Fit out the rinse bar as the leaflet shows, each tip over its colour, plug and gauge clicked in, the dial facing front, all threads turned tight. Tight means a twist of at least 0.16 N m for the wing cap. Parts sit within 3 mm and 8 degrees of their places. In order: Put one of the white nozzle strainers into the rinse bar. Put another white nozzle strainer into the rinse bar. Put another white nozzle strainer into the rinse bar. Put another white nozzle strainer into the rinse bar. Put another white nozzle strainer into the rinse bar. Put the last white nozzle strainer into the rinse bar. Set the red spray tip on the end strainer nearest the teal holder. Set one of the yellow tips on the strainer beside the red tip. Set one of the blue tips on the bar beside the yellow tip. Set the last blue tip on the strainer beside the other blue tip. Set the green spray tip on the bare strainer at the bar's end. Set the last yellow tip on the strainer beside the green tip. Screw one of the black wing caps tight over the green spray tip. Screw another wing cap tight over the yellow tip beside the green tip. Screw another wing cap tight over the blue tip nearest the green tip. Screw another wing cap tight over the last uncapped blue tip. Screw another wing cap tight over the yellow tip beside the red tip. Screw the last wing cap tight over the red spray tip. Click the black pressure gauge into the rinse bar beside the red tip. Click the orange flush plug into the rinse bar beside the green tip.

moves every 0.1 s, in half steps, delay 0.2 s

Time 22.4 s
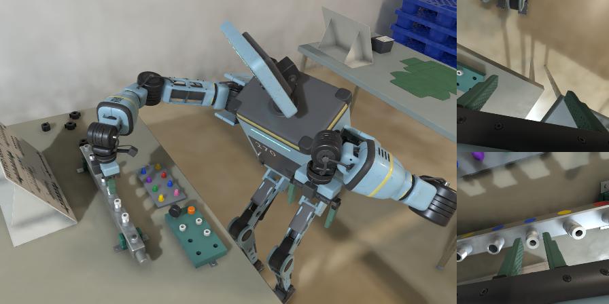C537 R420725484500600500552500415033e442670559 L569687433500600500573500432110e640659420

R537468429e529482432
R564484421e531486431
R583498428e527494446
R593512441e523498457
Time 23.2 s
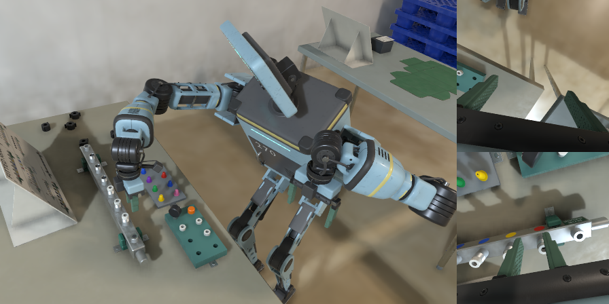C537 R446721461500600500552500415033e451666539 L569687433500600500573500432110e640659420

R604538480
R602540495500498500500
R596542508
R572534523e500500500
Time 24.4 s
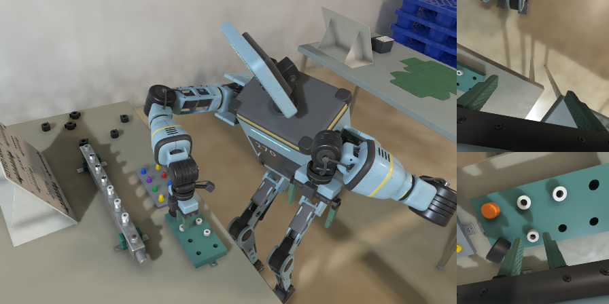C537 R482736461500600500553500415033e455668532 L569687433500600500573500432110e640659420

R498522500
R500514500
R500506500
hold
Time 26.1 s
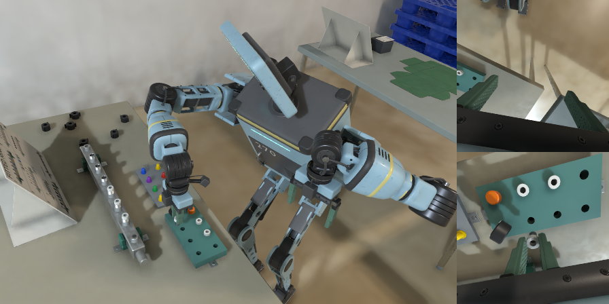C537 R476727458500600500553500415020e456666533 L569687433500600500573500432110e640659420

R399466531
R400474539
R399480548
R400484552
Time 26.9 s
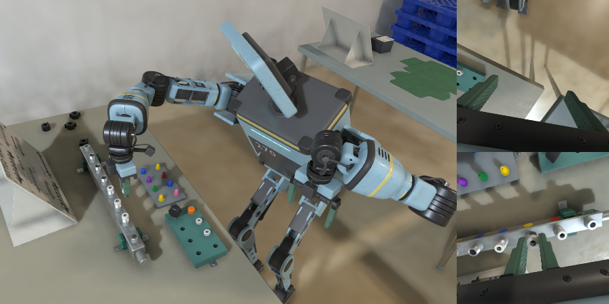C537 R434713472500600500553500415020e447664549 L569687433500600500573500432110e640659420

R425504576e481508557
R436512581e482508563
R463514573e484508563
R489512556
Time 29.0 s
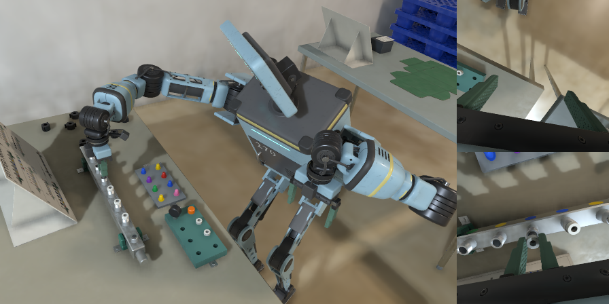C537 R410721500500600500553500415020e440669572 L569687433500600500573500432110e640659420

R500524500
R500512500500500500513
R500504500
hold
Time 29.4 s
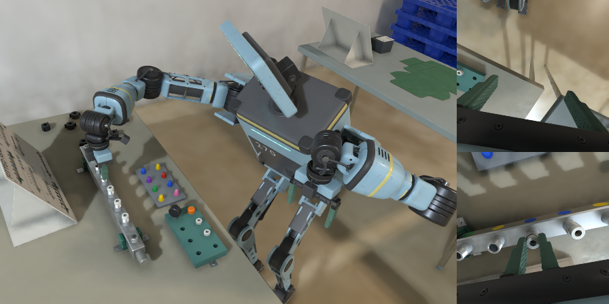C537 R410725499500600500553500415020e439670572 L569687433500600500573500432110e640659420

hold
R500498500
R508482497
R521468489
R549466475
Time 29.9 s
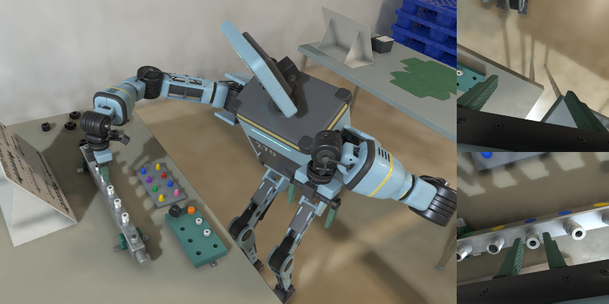C537 R411726499500600500553500415033e439670572 L569687433500600500573500432110e640659420

R578476462e506480483
R597484453e509476477
R603490452
R605494452
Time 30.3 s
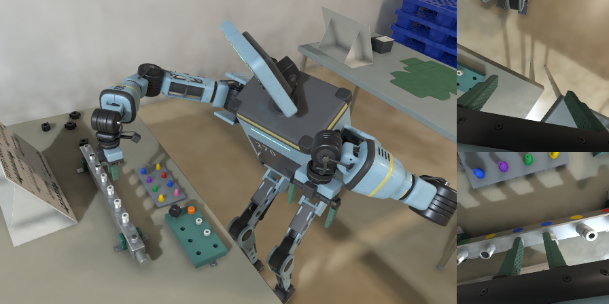C537 R423719493500600500553500415033e440667570 L569687433500600500573500432110e640659420

R604496450
R602502450
R602504450e519486445
R604506450e522488441
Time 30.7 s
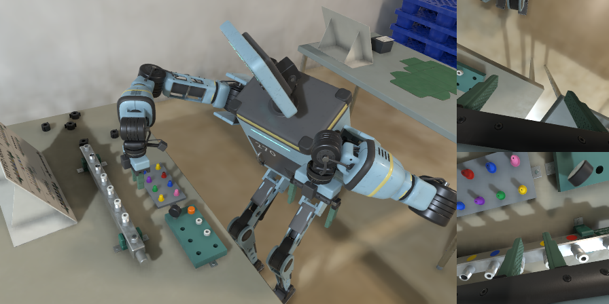C537 R446718483499600500553501415033e442664562 L569687433500600500573500432110e640659420

R604510450e528488436
R602514450
R602516450
R603522452
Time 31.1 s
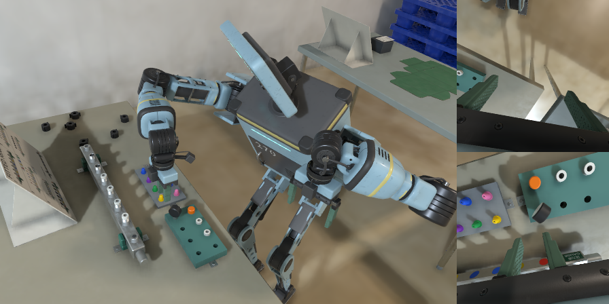C537 R469720472499600500553501415033e447661549 L569687433500600500573500432110e640659420

R601528452
R595538455e545512431
R585548458e544518438
R561552470e534520453
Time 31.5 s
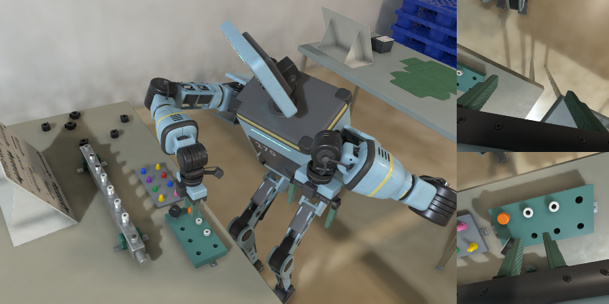C537 R491725462500600500553500415033e456662534 L569687433500600500573500432110e640659420

R532550484e518524471
R511530494
hold
R500500500
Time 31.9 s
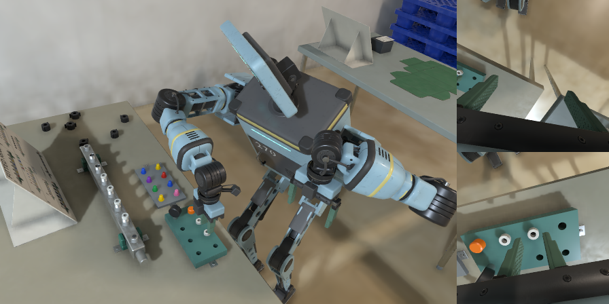C537 R502735457500600500553500415033e463666523 L569687433500600500573500432110e640659420

hold
R500502500
R500512502
R500522502
R500524500
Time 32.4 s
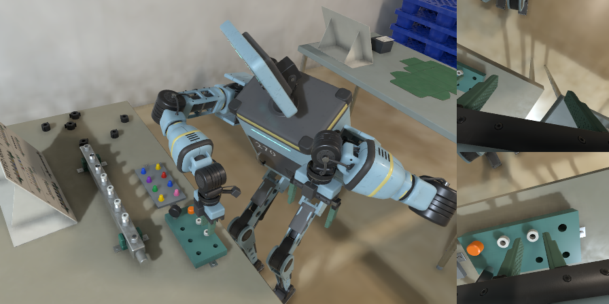C537 R502737457500600500553500415033e463667523 L569687433500600500573500432110e640659420

R500520500
R500512500
R500504500500500500483
hold
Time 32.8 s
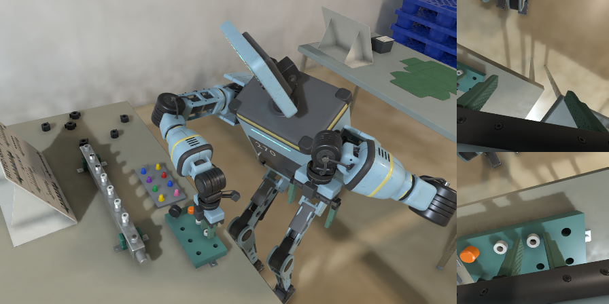C537 R502741457500600500553500415033e463670522 L569687433500600500573500432110e640659420

hold
hold
R500496500
R500474500
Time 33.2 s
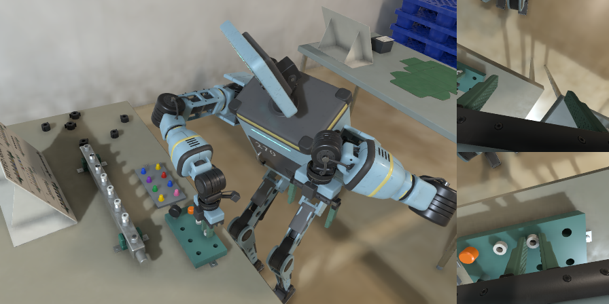C537 R502741457500600500553500415020e463670522 L569687433500600500573500432110e640659420

R496448503
R479428513
R457422524
R429430540e463466557
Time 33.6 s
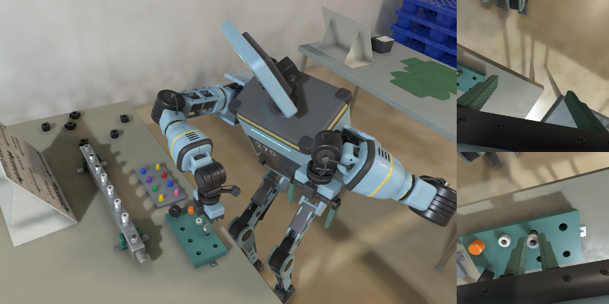C537 R502734457500600500553500415020e463667523 L569687433500600500573500432110e640659420

R412446552e455472572
R401460557e452484581
R399470560e456492580
R397478560e460500580
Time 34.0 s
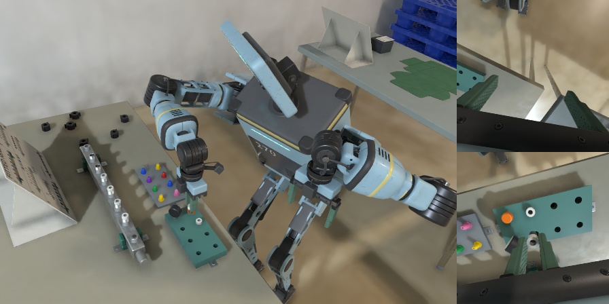C537 R485720466500600500553500415020e455660536 L569687433500600500573500432110e640659420

R397480560500498500500e466500579
R397484560
R395486560
R395490560
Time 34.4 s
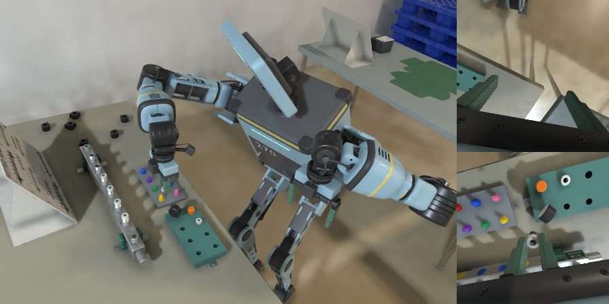C537 R466716478500600500553500415020e446660553 L569687433500600500573500432110e640659420

R395492560
R395494560e489508556
R395496560e493508551
R395498560e494510543
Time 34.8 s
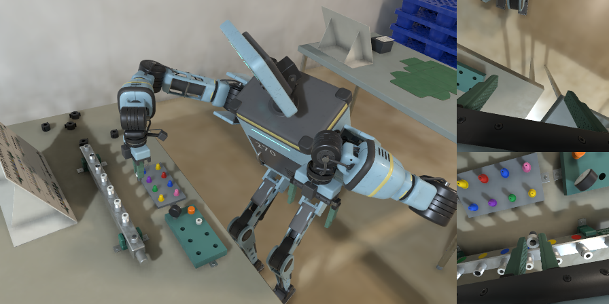C537 R443713490500600500554499416020e442663568 L569687433500600500573500432110e640659420

R395502560e495514537
R397504560e495512527
R403510559e497512523
R419512547500498502500
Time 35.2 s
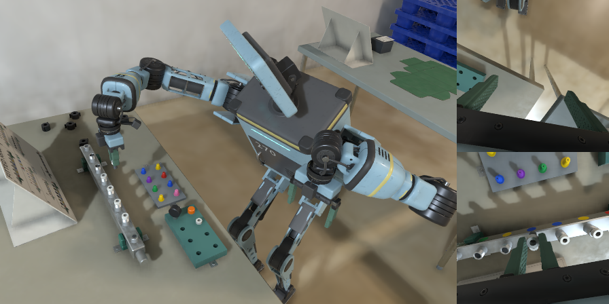C537 R420712503500600500554500416020e440665578 L569687433500600500573500432110e640659420

R442516534
R470510516
R491504505
hold
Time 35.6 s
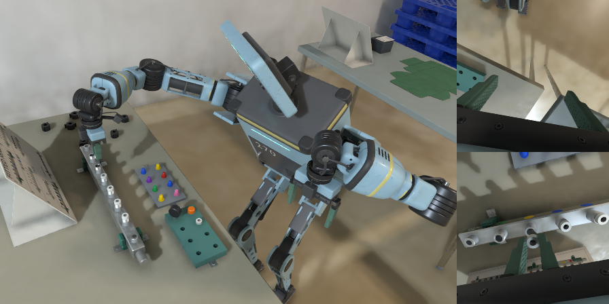C537 R402715514500600500554500416020e439667582 L569687433500600500573500432110e640659420

hold
R500510498
R500520498
R500526500
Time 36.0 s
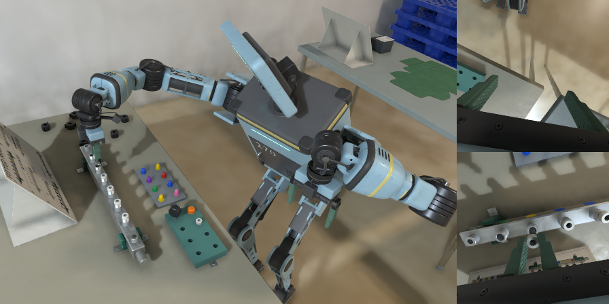C537 R401715514500600500554500416020e439668582 L569687433500600500573500432110e640659420

R500522500
R500516500
R500508500
R500504500
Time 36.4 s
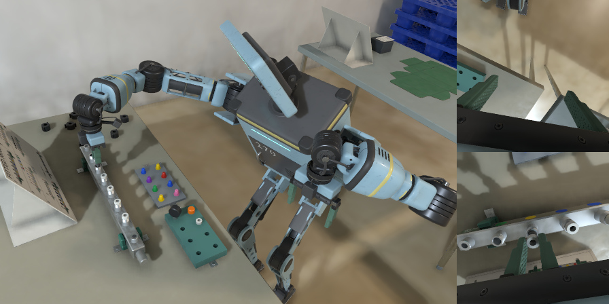C537 R401720514500600500554500416020e439670582 L569687433500600500573500432110e640659420

hold
hold
R500514500
R500526500
R500524500
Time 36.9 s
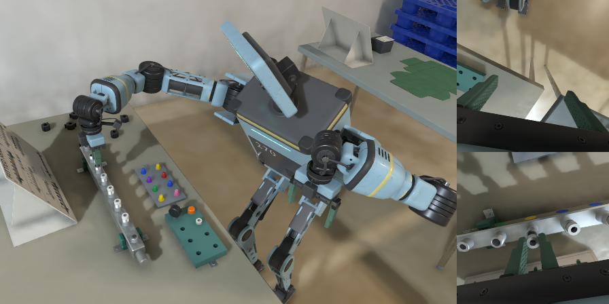C537 R401721514500600500554500416020e439670582 L569687433500600500573500432110e640659420

R500512500500500500513
hold
hold
R500500500
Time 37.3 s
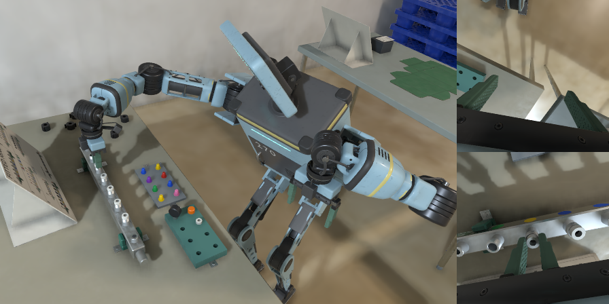C537 R401725514500600500554500416026e439672582 L569687433500600500573500432110e640659420

R502496500
R506478497
R517460492
R549454475500502500500e506472497
R579460459
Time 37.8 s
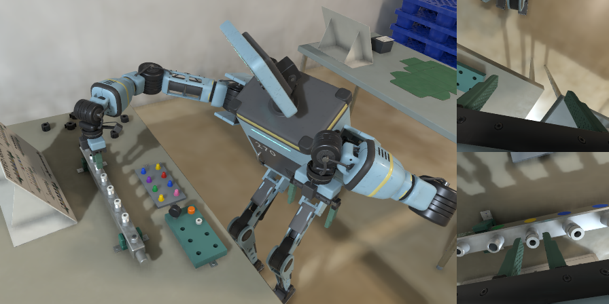C537 R402724514500600500554500416033e439671582 L569687433500600500573500432110e640659420

R598472449
R604484446
R606494448
R608500447e505484463
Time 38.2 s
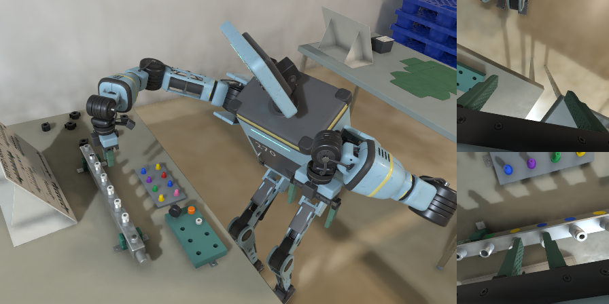C537 R417715507499600500554500416033e440666581 L569687433500600500573500432110e640659420

R608504445500502498500e508480455
R608506445
R606510448
R608514447
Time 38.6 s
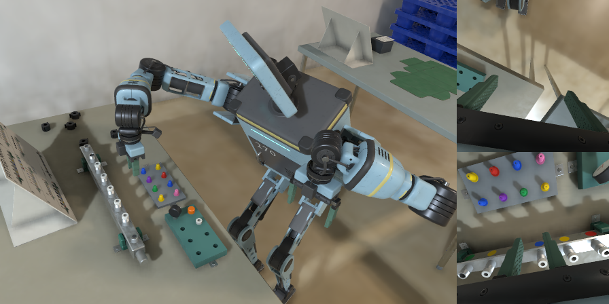C537 R437715497499600500553500415033e441663573 L569687433500600500573500432110e640659420

R608518445e519492429
R606524446e523494426
R604528448e528496422
R602534448500502500500e532500421
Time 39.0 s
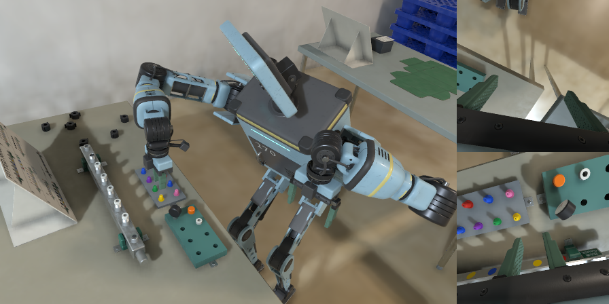C537 R460718485500600500553500415033e444661559 L569687433500600500573500432110e640659420

R596544451
R587554456
R561556470
R536554483
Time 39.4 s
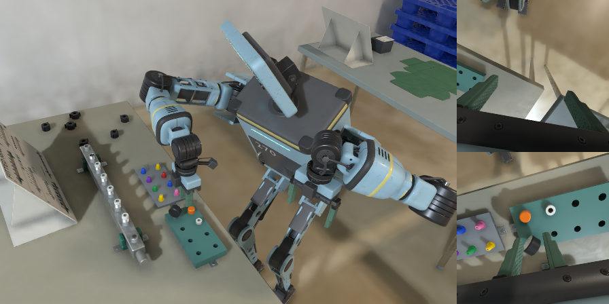C537 R483724474500600500552501415033e451662542 L569687433500600500573500432110e640659420

R515532492
R504510497
hold
hold
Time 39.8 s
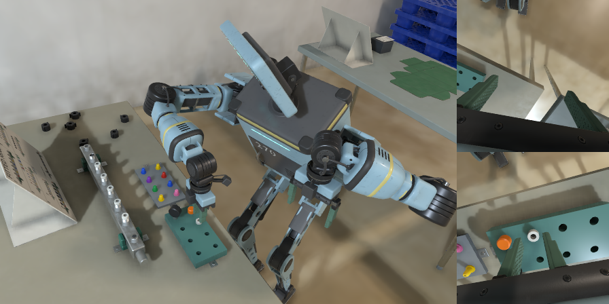C537 R495736469500600501552501415033e455667533 L569687433500600500573500432110e640659420

R500512500
R500524500
R498526502
R498520500
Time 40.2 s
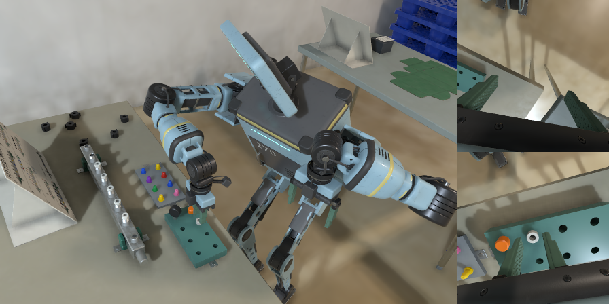C537 R495738469500600500552500415033e455667533 L569687433500600500573500432110e640659420

R500512500
R502506500500500500483
hold
R500500500
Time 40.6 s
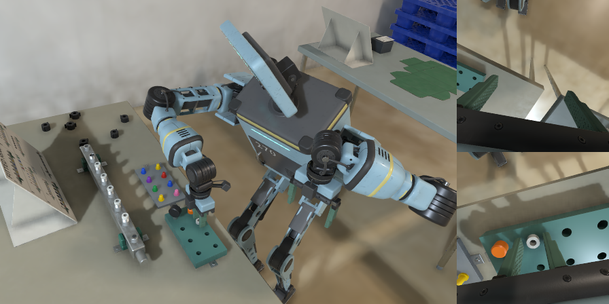C537 R495742469500600500552500415032e454670533 L569687433500600500573500432110e640659420

hold
R500496500
R500476500e503480504
R496450501
R485424508
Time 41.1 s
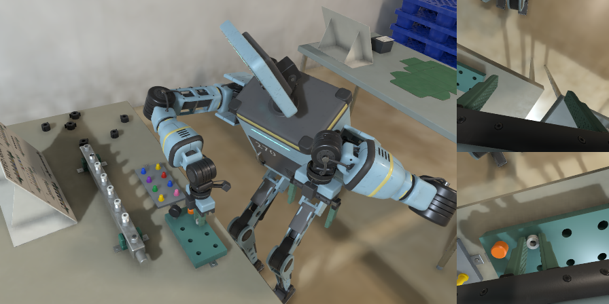C537 R495742469500600500552500415020e454670533 L569687433500600500573500432110e640659420

R468408518
R446416533
R425432546e471472570
R412450552e468480581
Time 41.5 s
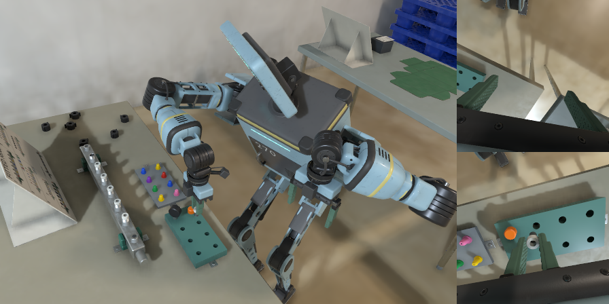C537 R492727470500600500552500415020e453662538 L569687433500600500573500432110e640659420

R407462557
R405472557
R403478557500500500500
R401484559e480508577
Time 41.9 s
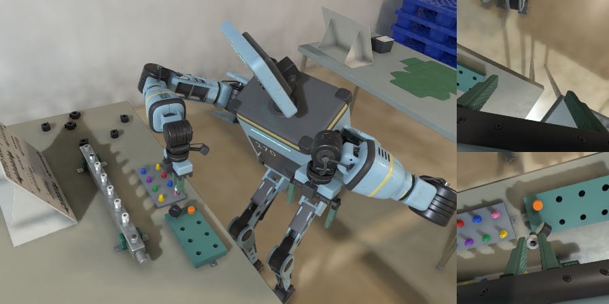C537 R476716479500600500552500415020e447658554 L569687433500600500573500432110e640659420

R401488559e486506575
R401490559e489512566
R401494559e492514560
R401498559e493516555
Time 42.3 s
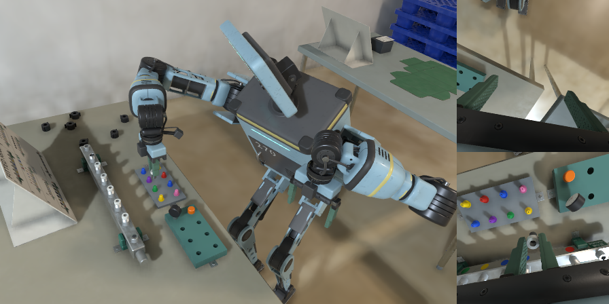C537 R452711494500600500552499415020e442660571 L569687433500600500573500432110e640659420

R401500559e496514549
R401502559
R401504559
R403506557500498500500
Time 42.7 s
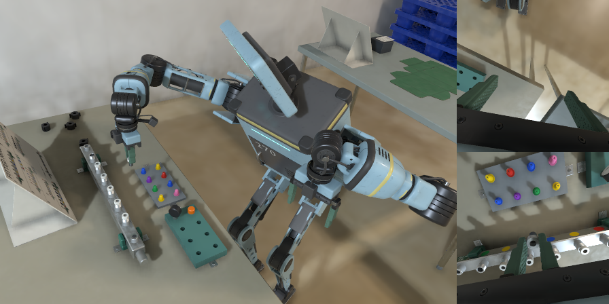C537 R431710506500600500552500415020e440663583 L569687433500600500573500432110e640659420

R403510557
R403512559e500508514
R408514554e499508504
R425518544e498508498
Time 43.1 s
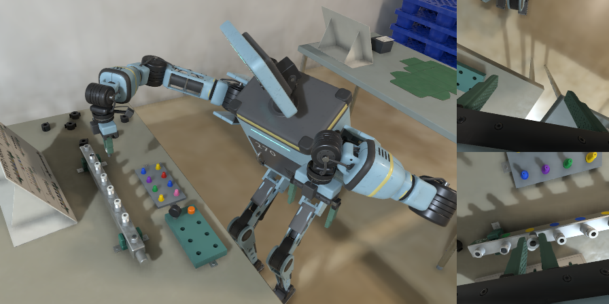C537 R409711519501600500553499415020e440667589 L569687433500600500573500432110e640659420

R448522531
R474514516
R492506503500500502500
hold
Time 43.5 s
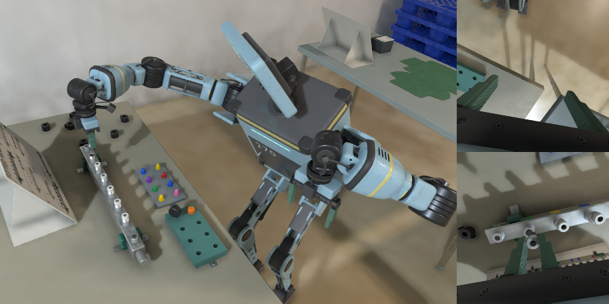C537 R394714528501600500553499415020e440669590 L569687433500600500573500432110e640659420

hold
R500508500
R500518502
R502524502
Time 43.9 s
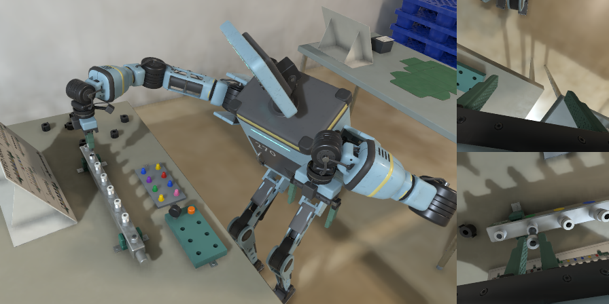C537 R392715529500600500553500415020e440669590 L569687433500600500573500432110e640659420

R502524500
R500516500
R500508500
R500504500
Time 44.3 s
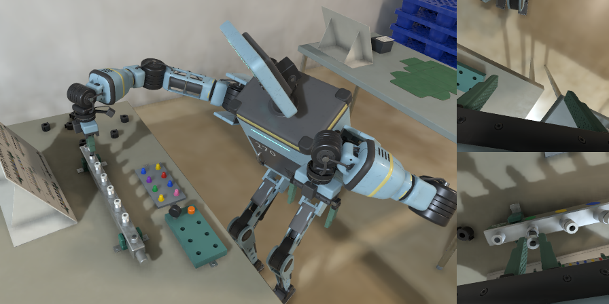C537 R392720529500600500553500415020e439671590 L569687433500600500573500432110e640659420

hold
hold
R500510500
R500516500
R500516500
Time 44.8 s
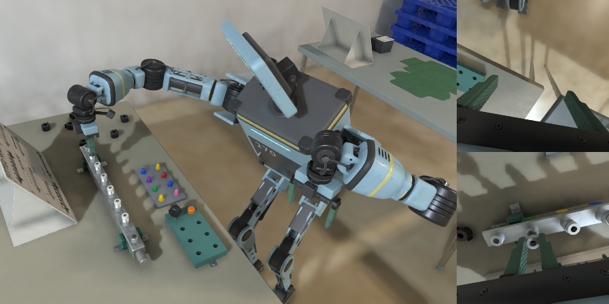C537 R392721529500600500553500415020e439672591 L569687433500600500573500432110e640659420

R500516500
R500512500
R500508500
hold
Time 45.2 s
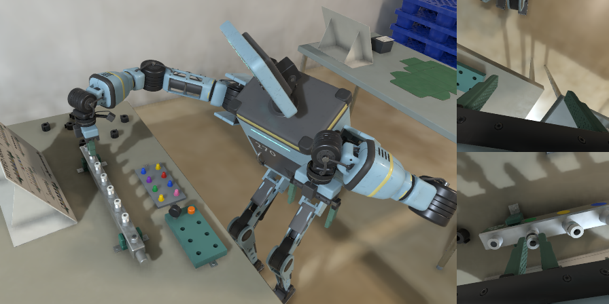C537 R392724529500600500553500415020e439673591 L569687433500600500573500432110e640659420

hold
hold
R500500502500500500513
hold
hold
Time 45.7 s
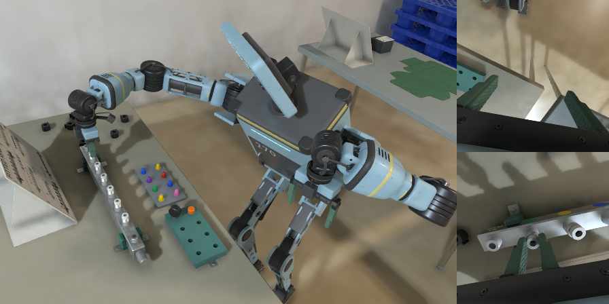C537 R392725529500600500553500415020e439673591 L569687433500600500573500432110e640659420

hold
R504492499
R510476499
R534472498
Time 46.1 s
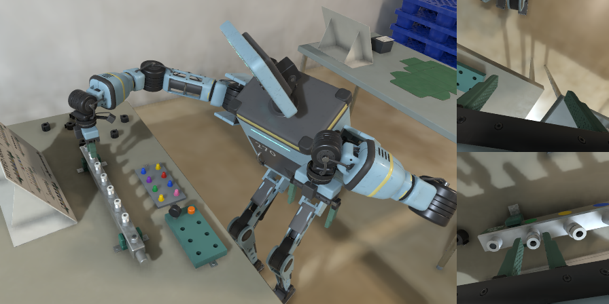C537 R392725529500600500553500415033e439673591 L569687433500600500573500432110e640659420

R570482497
R596498497
R611510498e510502547
R615518497500500500494e509504539
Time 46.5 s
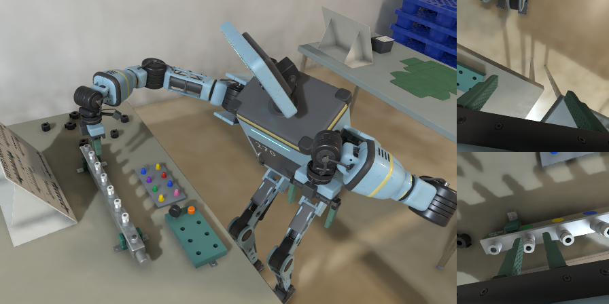C537 R400721529500600500553500415033e440672595 L569687433500600500573500432110e640659420

R615522497e508506533
R615526497e507504525
R615530499
R613532497
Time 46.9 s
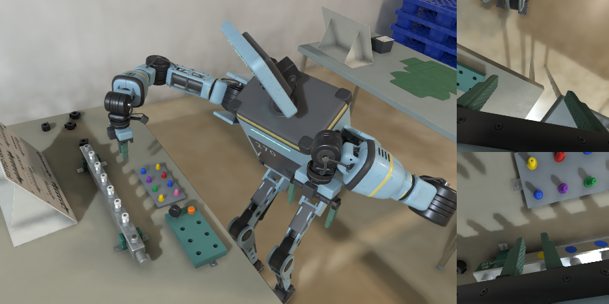C537 R424724529499600500553501415027e442673605 L569687433500600500573500432110e640659420

R609536498500498498500
R593540498
R568538499
R542528498
